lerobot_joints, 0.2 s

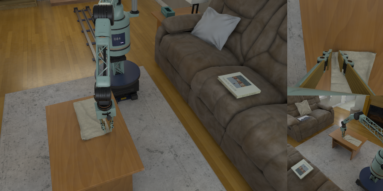R joints 19 77 59 -2 48 -13, 943 -330 503, -9 0 -100, -9 -100 1, 24. Torso joints 26. Base. Camera 1946 -478 1688, -69 28 -67, 36 93 1
{"j1.pos": 19.3, "j2.pos": 77.5, "j3.pos": 59.2, "j4.pos": -2.1, "j5.pos": 48.0, "j6.pos": -12.7, "grip.pos": 14, "t1.pos": 25.9, "forward.pos": 0.0, "left.pos": 0.0, "turn_left.pos": 0.0}

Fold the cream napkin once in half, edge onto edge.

{"j1.pos": 19.4, "j2.pos": 77.6, "j3.pos": 58.9, "j4.pos": -2.0, "j5.pos": 48.5, "j6.pos": -12.9, "grip.pos": 14, "t1.pos": 25.9, "forward.pos": 0.1, "left.pos": 0.1, "turn_left.pos": 0.0}
